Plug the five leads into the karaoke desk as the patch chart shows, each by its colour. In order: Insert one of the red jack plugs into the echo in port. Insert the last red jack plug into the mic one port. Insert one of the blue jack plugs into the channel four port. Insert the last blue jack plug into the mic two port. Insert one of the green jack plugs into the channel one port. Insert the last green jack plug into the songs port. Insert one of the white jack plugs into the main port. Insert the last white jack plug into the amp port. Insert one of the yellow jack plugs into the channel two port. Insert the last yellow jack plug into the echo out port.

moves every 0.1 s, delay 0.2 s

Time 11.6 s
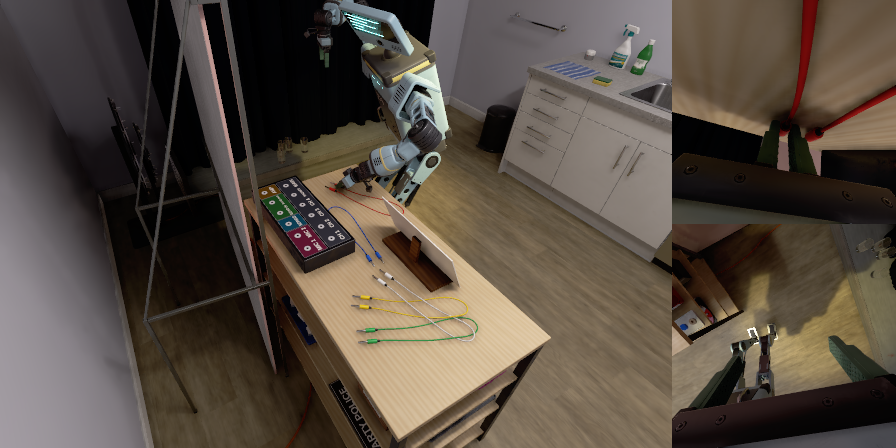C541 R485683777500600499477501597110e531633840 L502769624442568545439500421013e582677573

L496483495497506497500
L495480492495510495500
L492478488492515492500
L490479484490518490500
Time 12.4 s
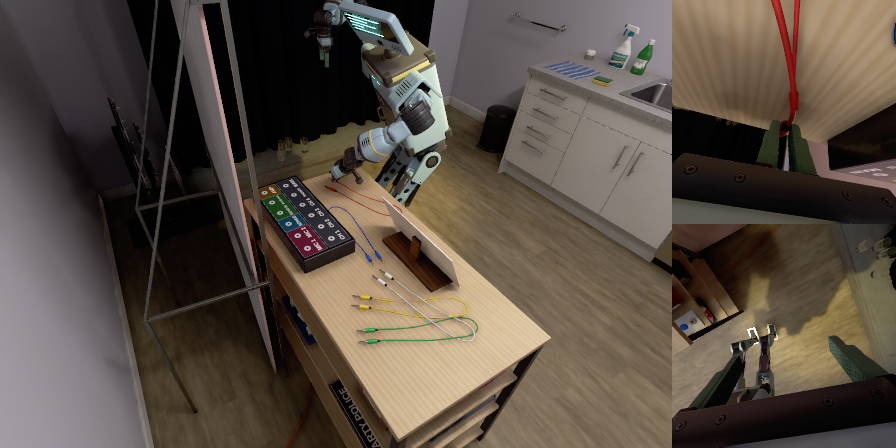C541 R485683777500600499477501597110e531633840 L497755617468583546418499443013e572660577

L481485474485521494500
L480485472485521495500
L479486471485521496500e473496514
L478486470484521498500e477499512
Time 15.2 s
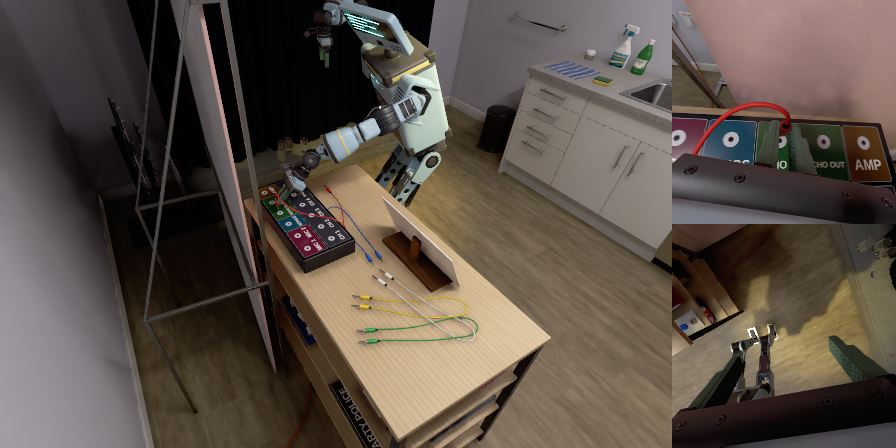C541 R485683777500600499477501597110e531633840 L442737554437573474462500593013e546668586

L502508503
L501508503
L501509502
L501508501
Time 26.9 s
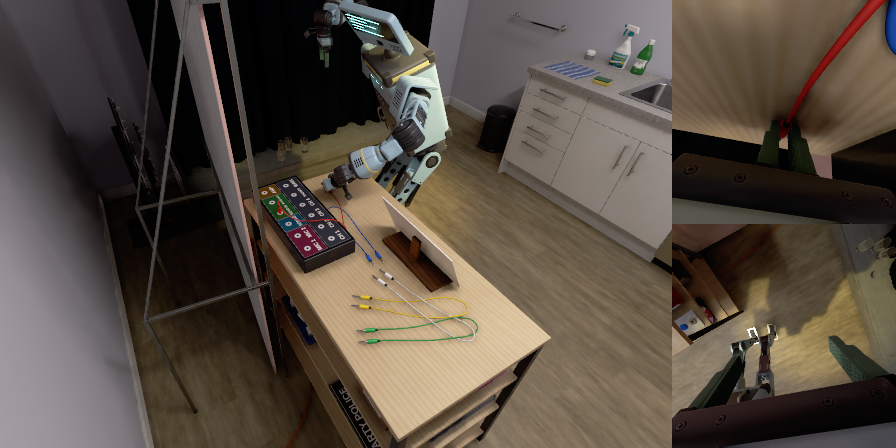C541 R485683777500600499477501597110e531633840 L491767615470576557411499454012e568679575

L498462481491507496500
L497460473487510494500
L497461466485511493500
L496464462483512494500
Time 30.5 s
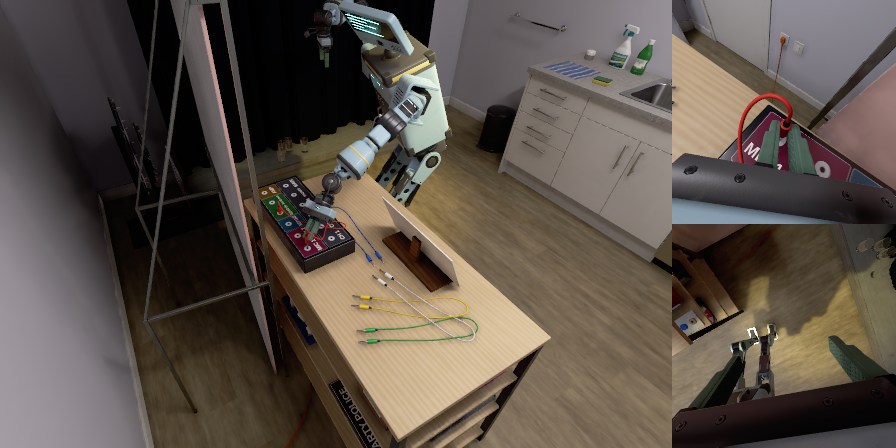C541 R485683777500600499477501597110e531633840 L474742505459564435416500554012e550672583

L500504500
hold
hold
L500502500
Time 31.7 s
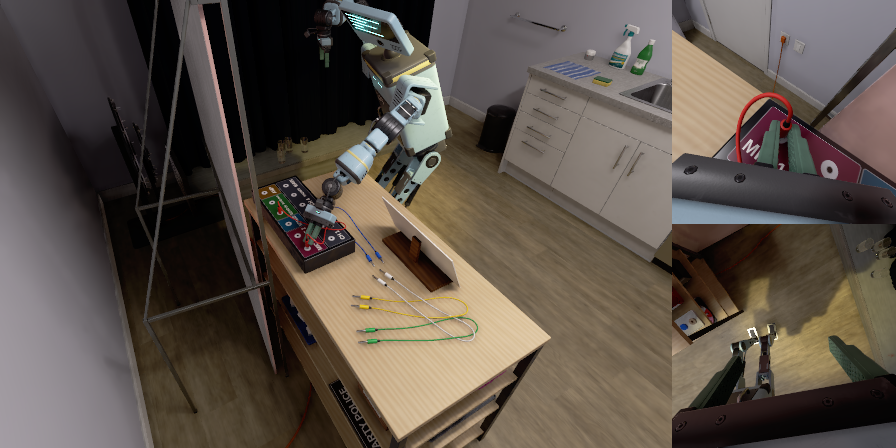C541 R486683778500600499477501597110e531633840 L474747504458563434415500553012e548676583

L500515502
L500513502
L500515502
L500516502
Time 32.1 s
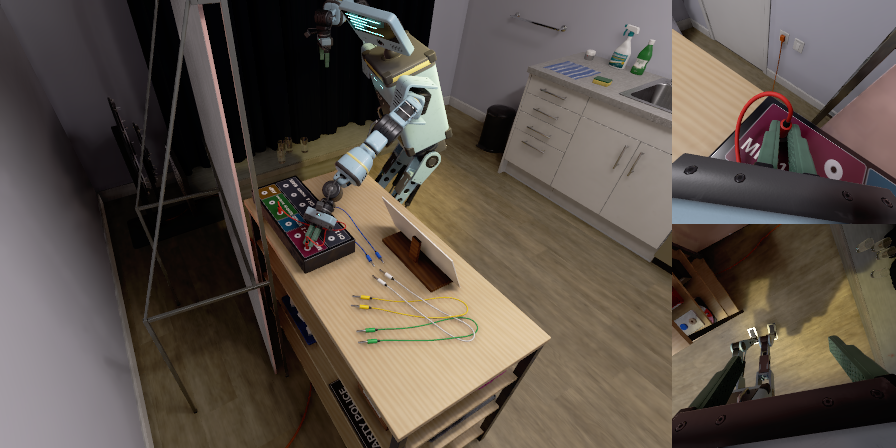C541 R486683778500600499477501597110e531633840 L474750504458563434416500554012e548678584

hold
hold
hold
L500517502
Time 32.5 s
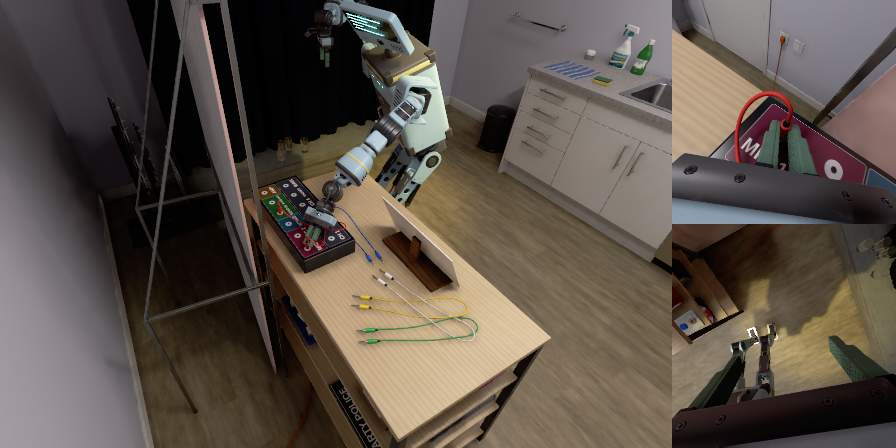C541 R486683778500600499477501597110e531633840 L474750504458562434416500554012e547679584

hold
L500516502
L500510502
L500504502
L500501502
L500499502501500499500
hold
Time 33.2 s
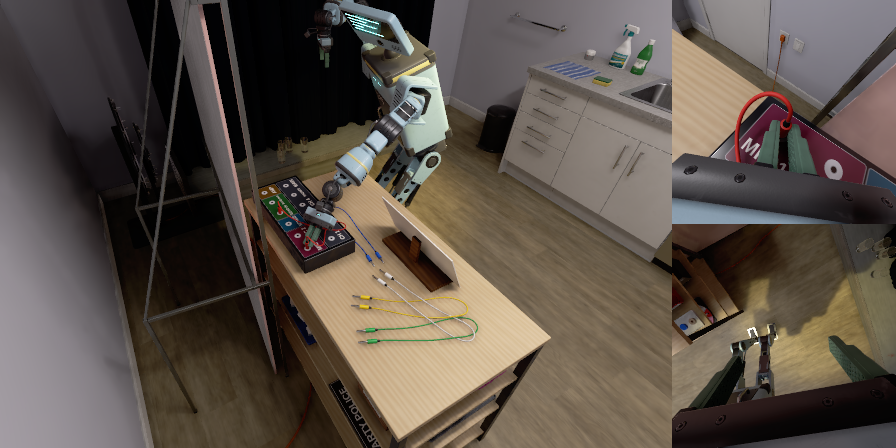C541 R485683777500600499477501597110e531633840 L474750504458563435416500554012e548678583

hold
L499499502500500500521
hold
L500499501
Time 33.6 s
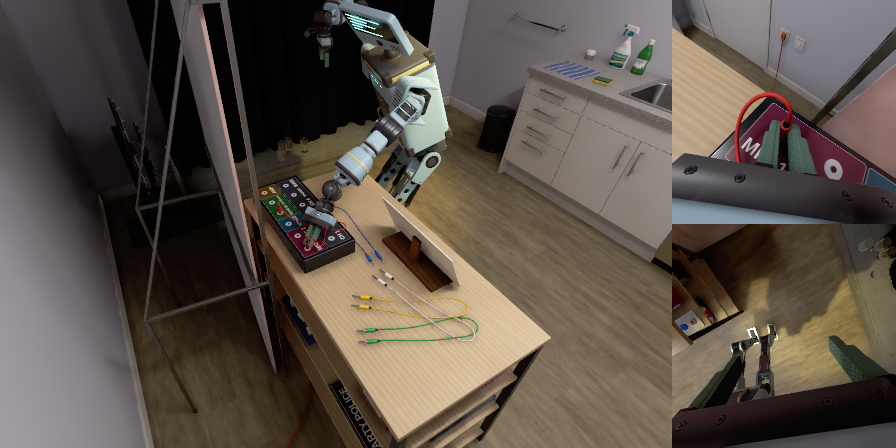C541 R485682777500600499477501597110e532633840 L474750504459564435416500554012e548677583

hold
L501500500
L502496503
L504490506
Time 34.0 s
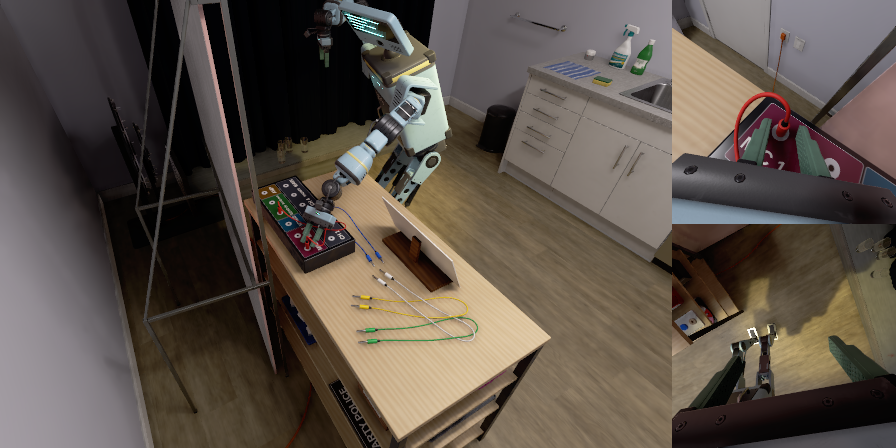C541 R485683777500600499477501597110e532633840 L474749505459564435416500554033e548677583

L507481509502500499500e512476497
L509472511504500497500
L508465511507500495500
L507463511510500493500
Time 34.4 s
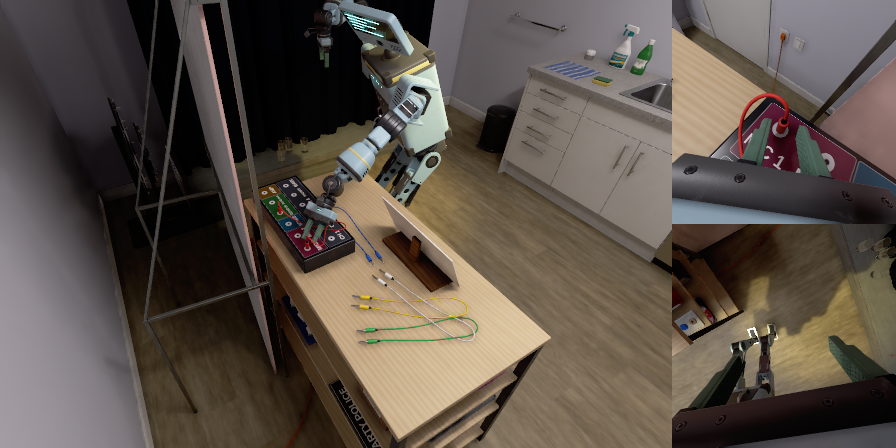C541 R485683777500600499477501597110e531633840 L475744507459565436416500554033e551671582

L507465511514501490500
L506466512517503488500
L505469518518506487500
L505471526516508488500
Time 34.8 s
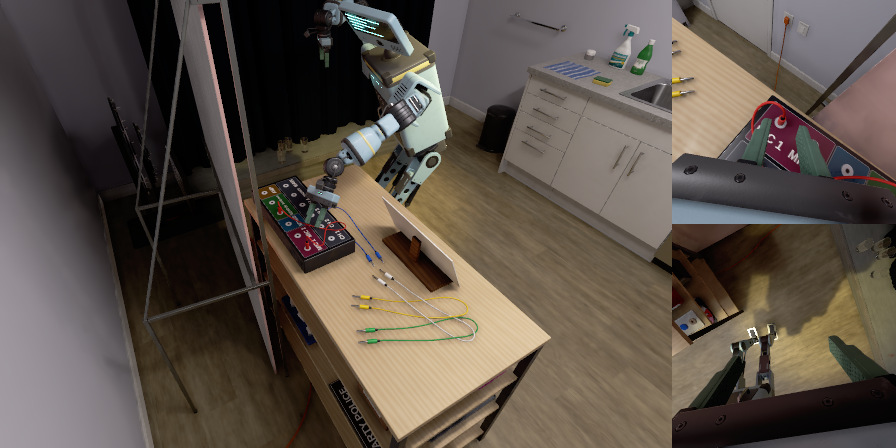C541 R485683777500600499477501597110e532633840 L479729512466578447416500555033e558662581

L507473534512510491500
L509475539507511493500
L510479543504512496500
L510481546502512498500
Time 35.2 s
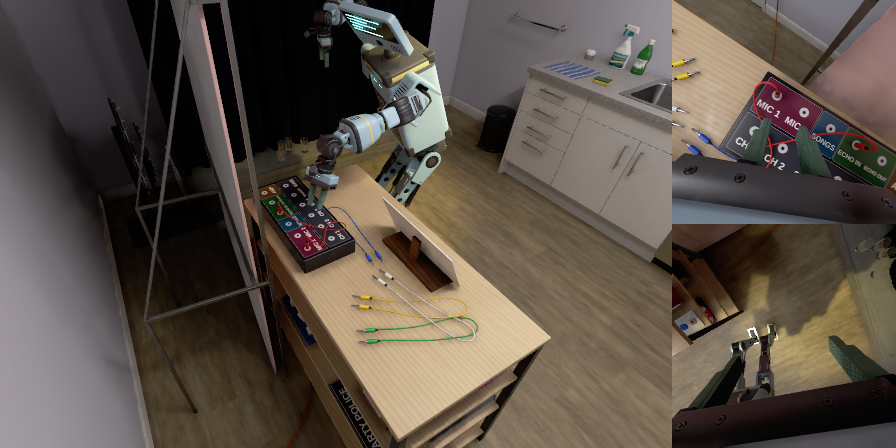C541 R485683777500600499477501597110e531633840 L481716524474592471424499565033e559658582

L510483547501512499500
L510483548500512500500
L510484549500512500500
L510484549500512500500
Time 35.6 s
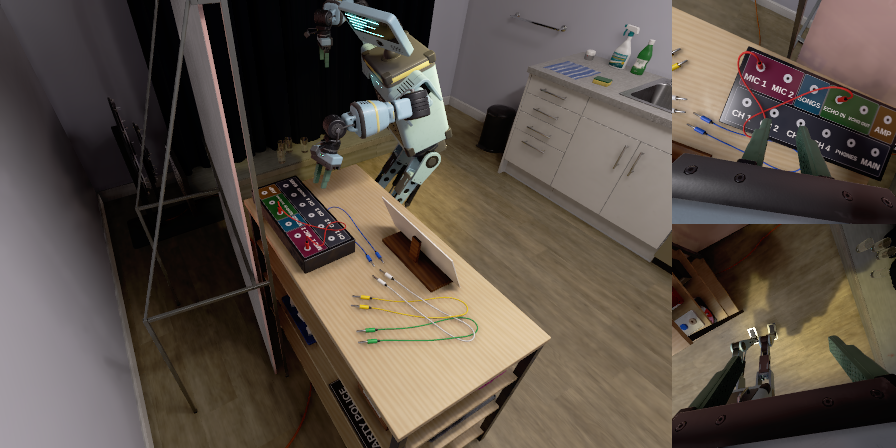C541 R485683777500600499477501597110e531633840 L485707543473594479437500578033e572651581

L509484549501512500500
L509483548501511500500
L510483548501511499500
L510483549501511498500
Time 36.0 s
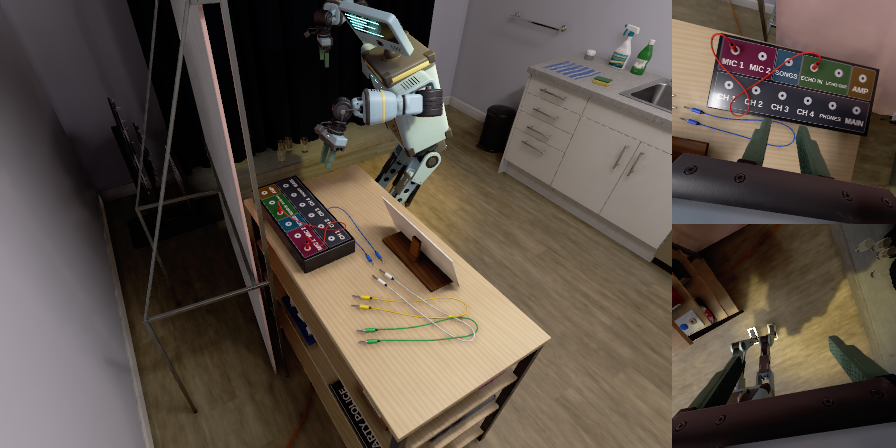C541 R485683777500600499477501597110e531633840 L490699564469594484453500588033e583649580

L510483549502510496500
L510483549502509495500
L510484544502508495500
L509486538502506496500
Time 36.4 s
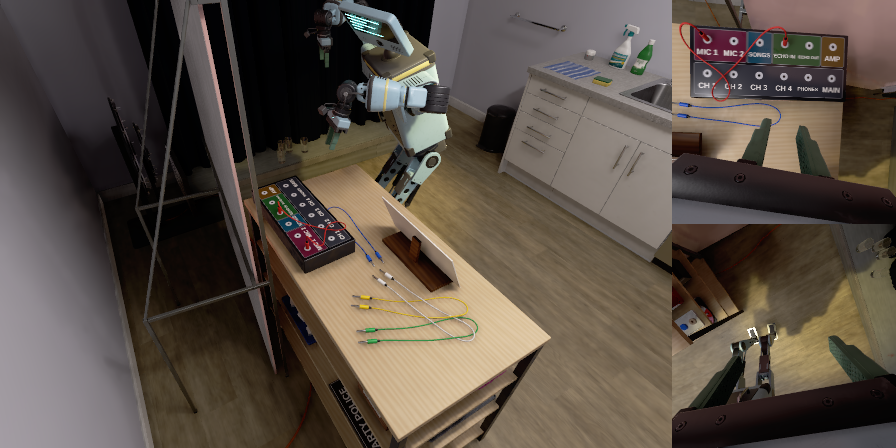C541 R485683777500600499477501597110e531633840 L495691585470595490468500595033e587645581

L506490528
L504494518501501499500
L502498509
L500499503
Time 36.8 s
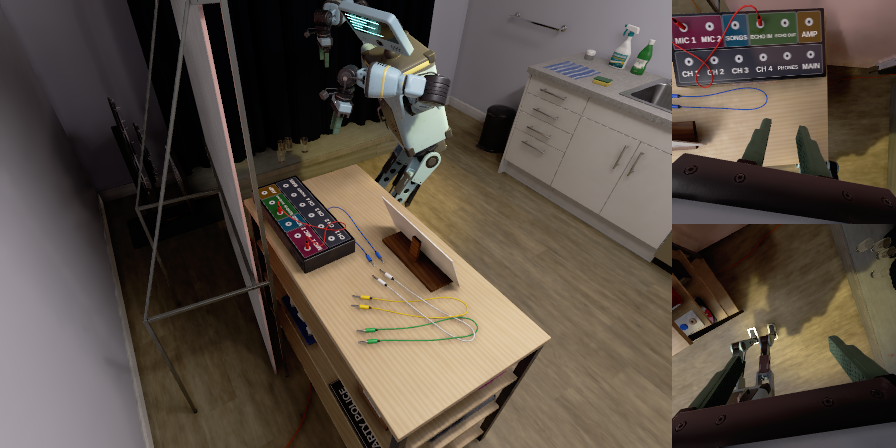C541 R485683777500600499477501597110e531633840 L499685601474596493476500597033e587639584

hold
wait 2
B500501501
B499504502
B498508504
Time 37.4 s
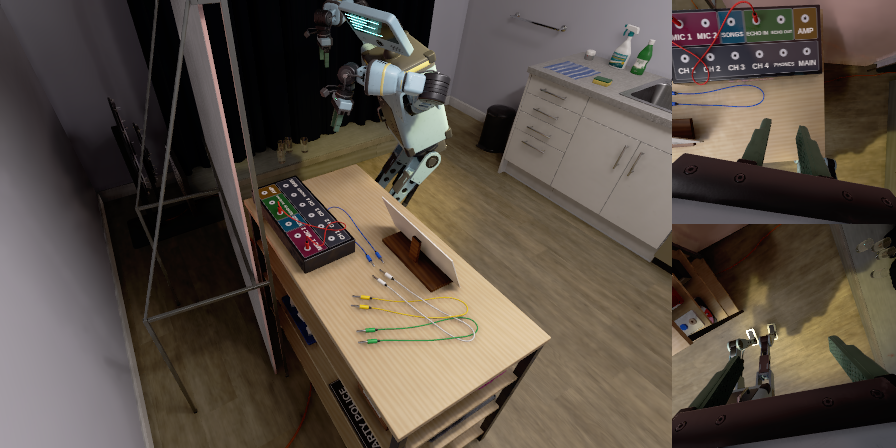C541 R485683777500600499477501597110e531633840 L499684604475597494476500597033e586638585

B498512506
B497515508
B497517509
B496520511
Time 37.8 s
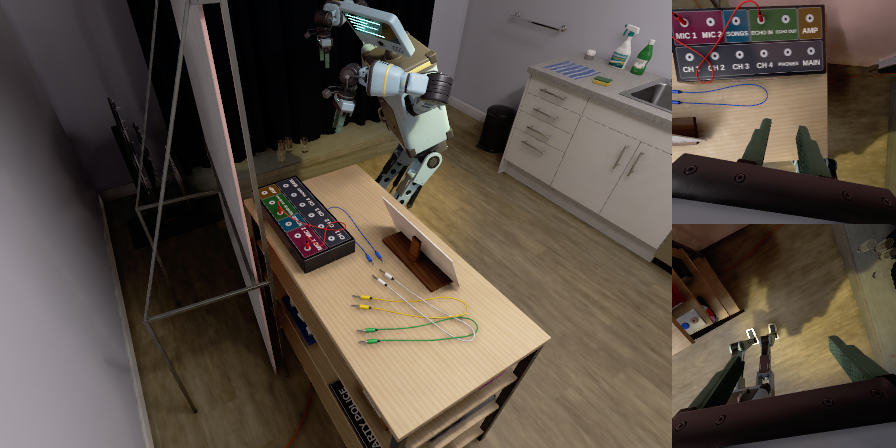C541 R486683774500600499476501597110e531633837 L502684600475597494475500597033e589638582

B495524513
B495527515
B494529515
B494531516
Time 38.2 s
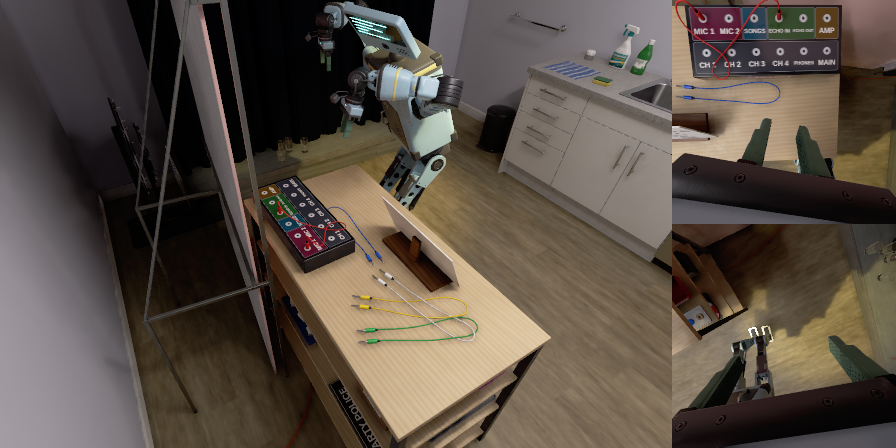C541 R488683762500600499473501596110e531633827 L509684590475597493472500596033e598638574

B493533518
B493534519
B492536520
B492538520
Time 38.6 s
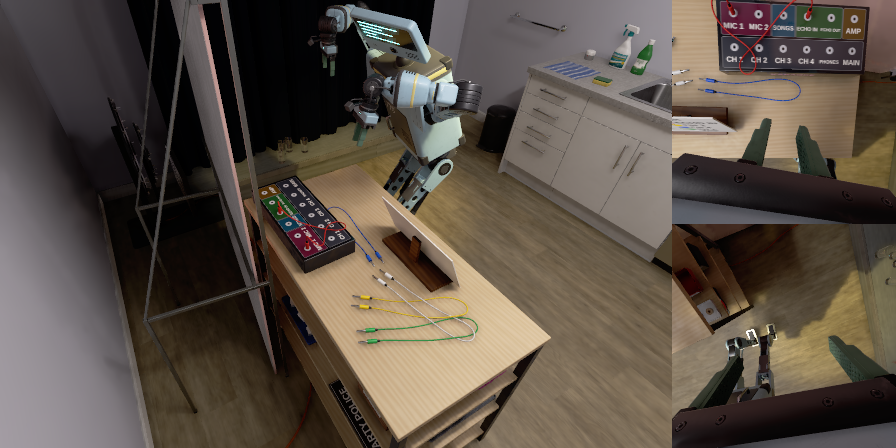C541 R492683745500600499468501595110e532633812 L522684573475597492467500595033e611638563

B492539521
B492539521
B492538521
B492538521
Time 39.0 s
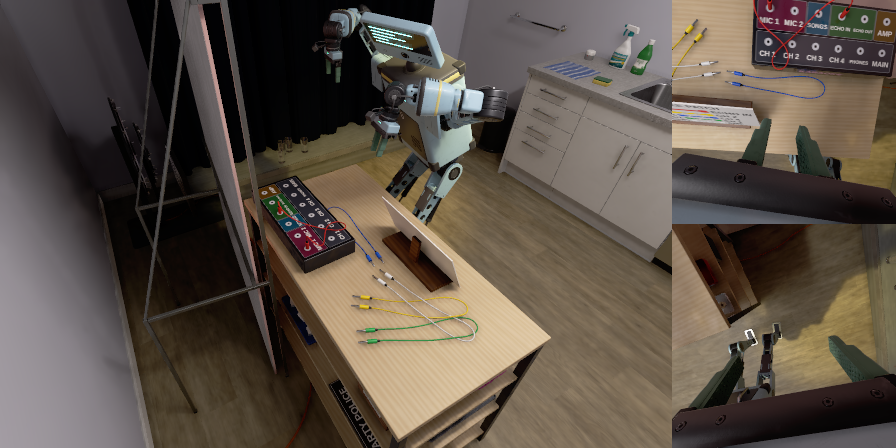C541 R498683724500600499462501593110e534633793 L539684555476597490462500592033e628638549

B492538520
B492538520
B493537520
B493536519
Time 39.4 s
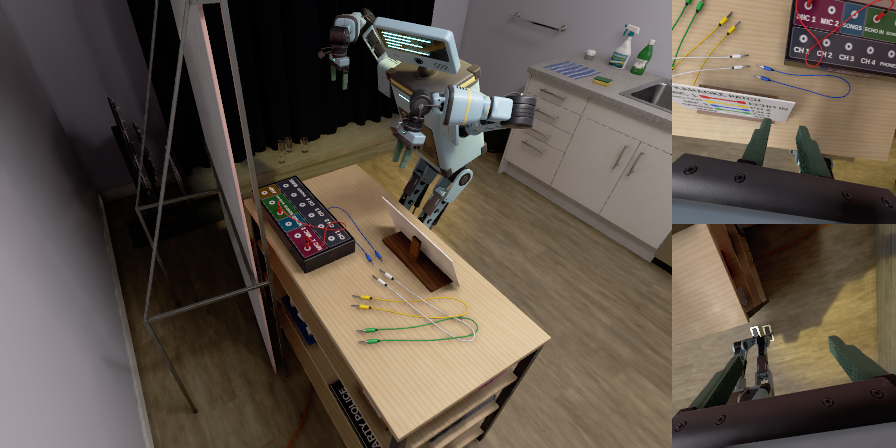C541 R505683703500600499457501590110e537633774 L557684537477597489456500590033e646638537

B493534518
B493532517
B494530516
B495527515
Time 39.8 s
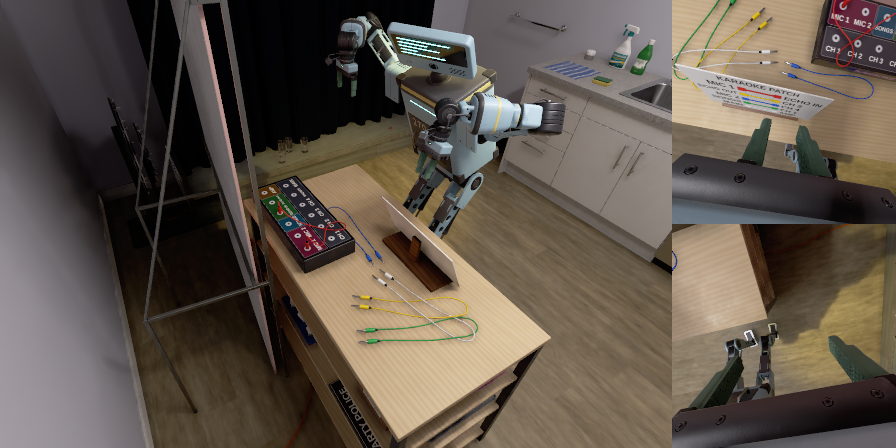C541 R513683684500600499451501587110e541633757 L574685520477597488451499587033e663638526

B495524514
B495522512
B496519510
B497516508
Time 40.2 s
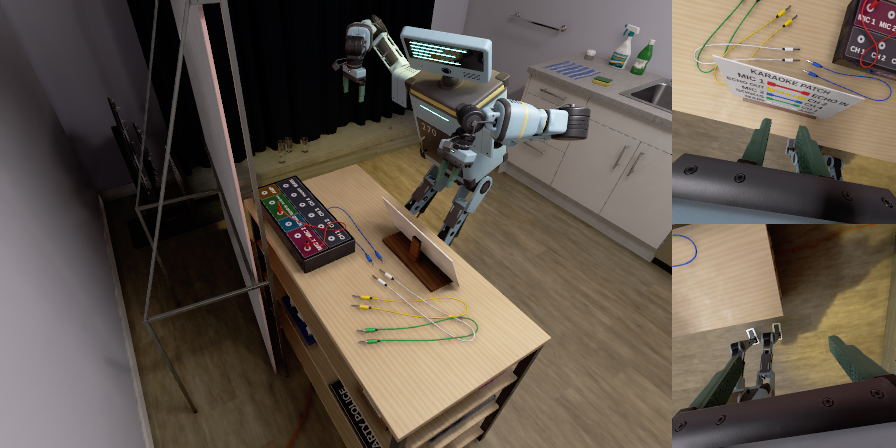C541 R521683669500600499447501585110e544633744 L589685509478597487447499585033e677638519

B498512507
B498509505
B499506503
hold
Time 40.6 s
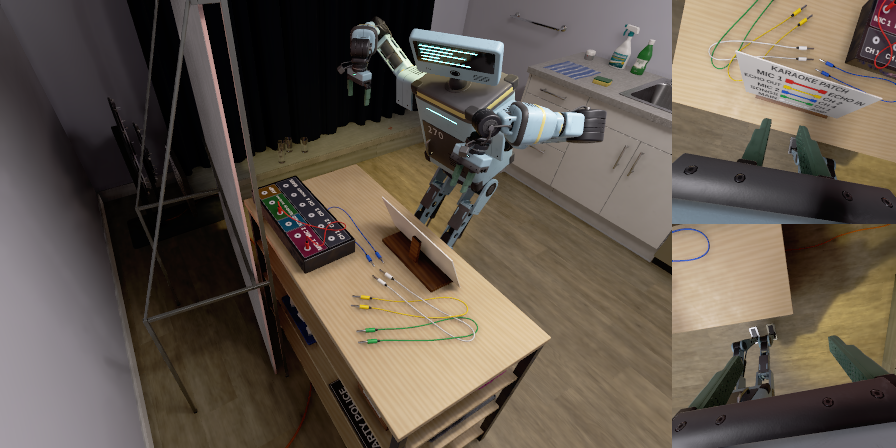C541 R525683661500600499445501584110e547633736 L598684503478597486445499583033e686638515

L500500500 B501502501
B502504503
B503508505
B505512507
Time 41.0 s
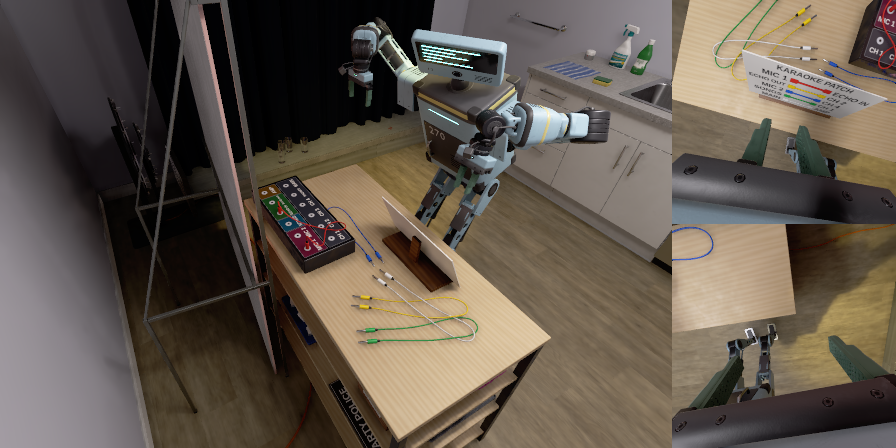C541 R526683659500600499445501583110e547633734 L600684501478597486444500583033e688638514

B506516509
B507520510
B508523512
B509525514
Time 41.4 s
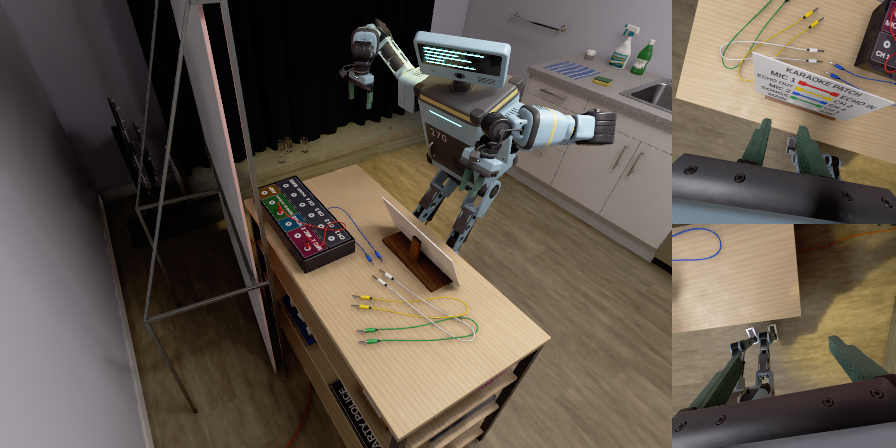C541 R527683652500600499443501582110e547633727 L603684495479597485442500582033e691638510

B511527515
B512530516
B512532518
B512534519
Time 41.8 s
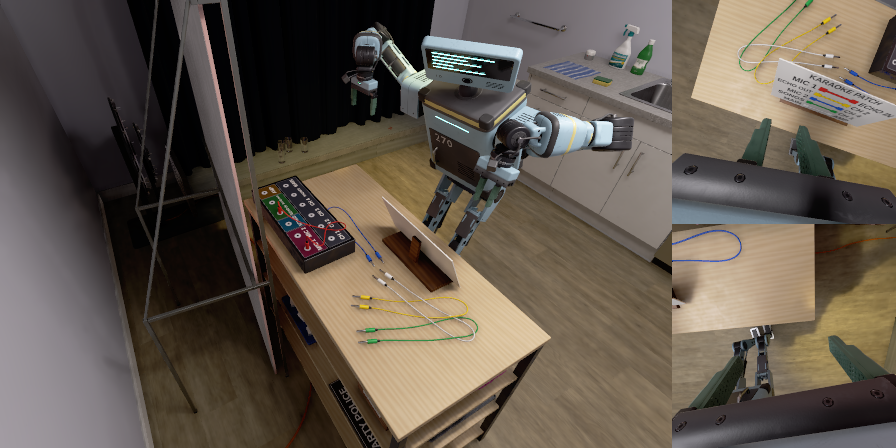C541 R529683636500600499440501580110e546633712 L612684483479597484439500579033e699638501

B513536520
B514537521
B514538521
B514539522
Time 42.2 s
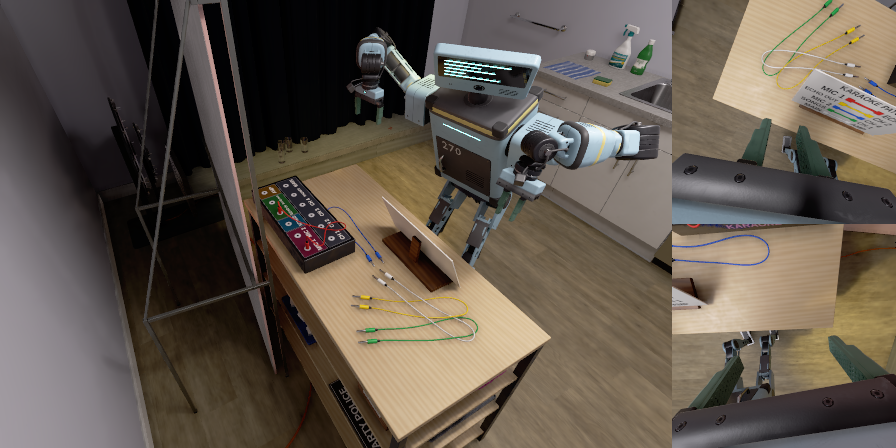C541 R534683615500600499435501576110e546633692 L625684466480597483435500576033e711638489

B515539522
B515539522
B514539521
B514539521
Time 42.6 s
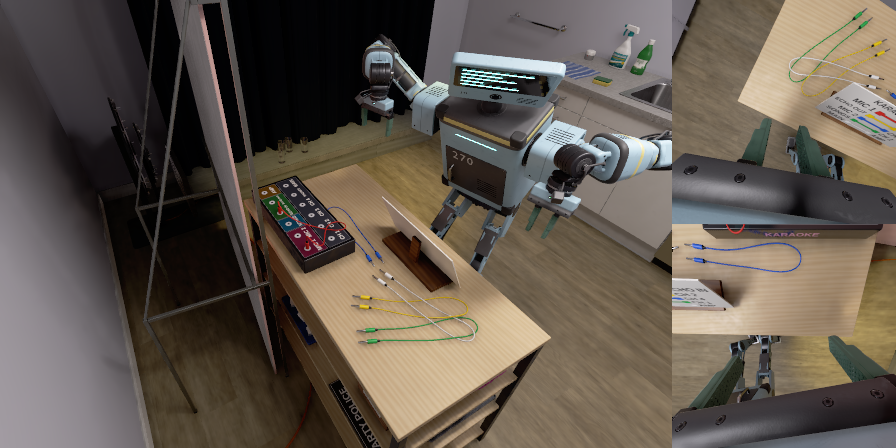C541 R540683590500600499430501572110e547633668 L641684448481597482430500571033e725638477

B514537521
B513536520
B513535519
B512533518
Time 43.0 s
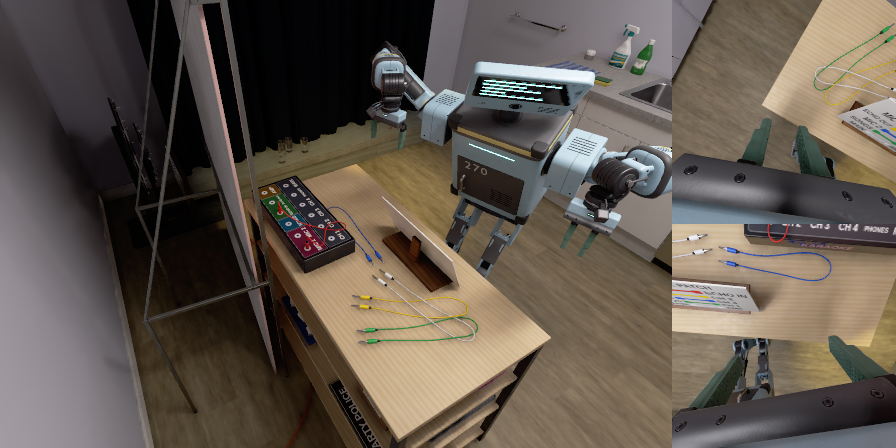C541 R548683566500600499426501567110e550633644 L658685431482597481425499567033e740638465

B512530517
B511528516
B510525514
B508522512
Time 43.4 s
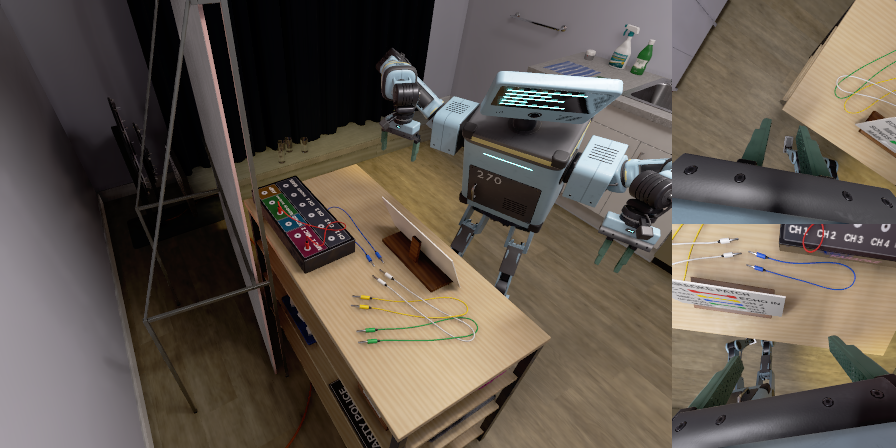C541 R556683546500600499422501563110e554633624 L673685417483597480422499562033e754638456

B507519511
B506516509
B505513507
B504509505
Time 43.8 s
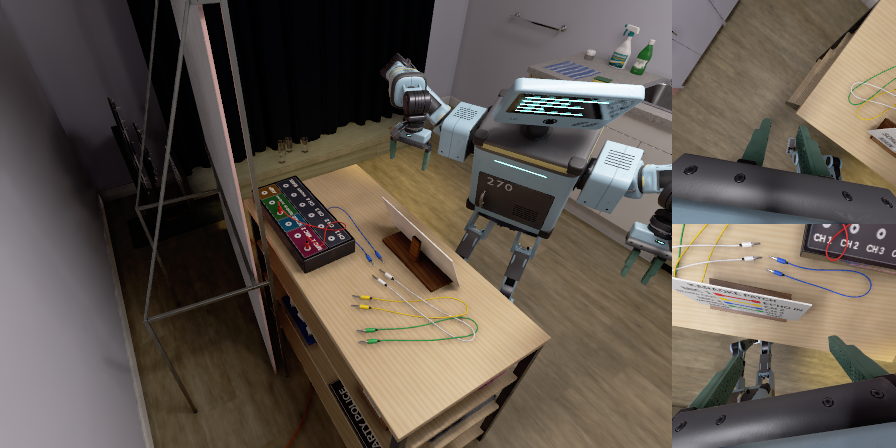C541 R562683533500600499420501560110e557633611 L685685408484597479419499559033e763638450

B502506503
hold
hold
hold
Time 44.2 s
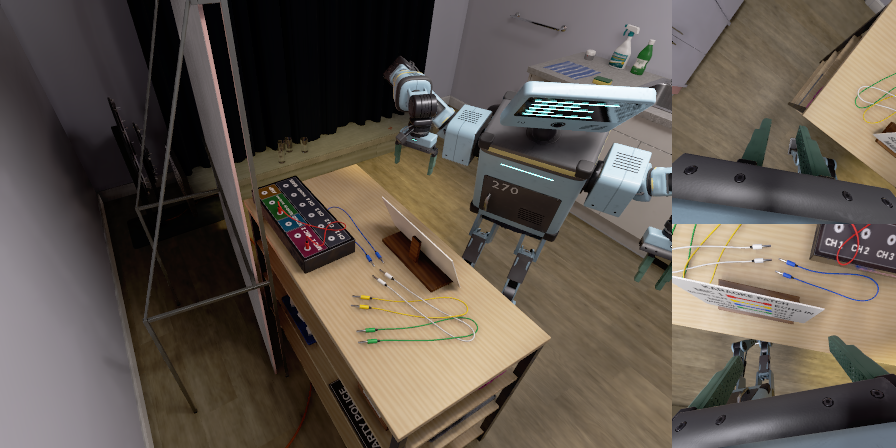C541 R565683527500600499419501559110e559633605 L689685405485597479418499558033e767638448

hold
hold
hold
hold
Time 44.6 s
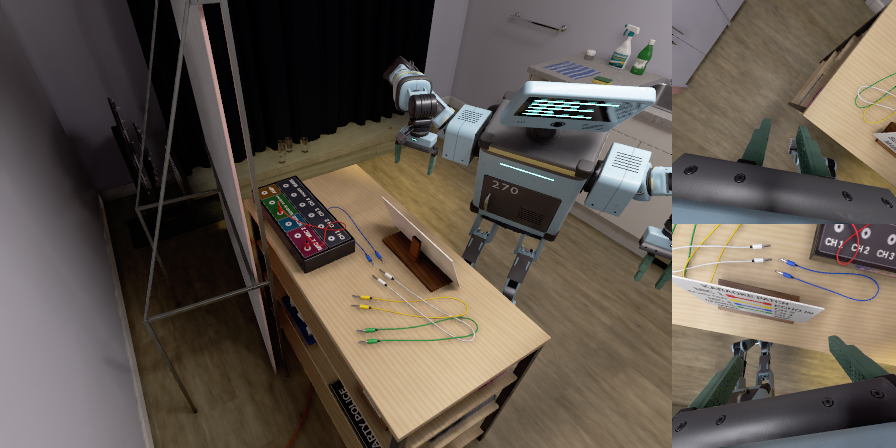C541 R565683527501600499419501559110e559633605 L689684405485597479419500558033e767638448

hold
R497504499501503499460
R494508497502506498460
R491513496504511497460
